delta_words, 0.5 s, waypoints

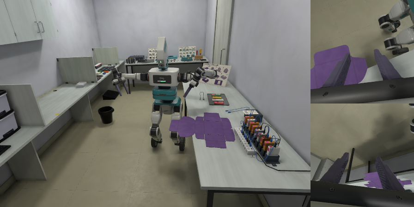R -351 646 1743, 37 82 -45, 77 0 64, 70. L 247 627 1583, -47 87 16, 33 0 94, 62. Base. Camera 860, -2 40 91, 100 6 0

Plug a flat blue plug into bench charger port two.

R right 1 down 1 near 3 tipaway 0 L right 1 down 1 near 1 tipaway 0 B603510612
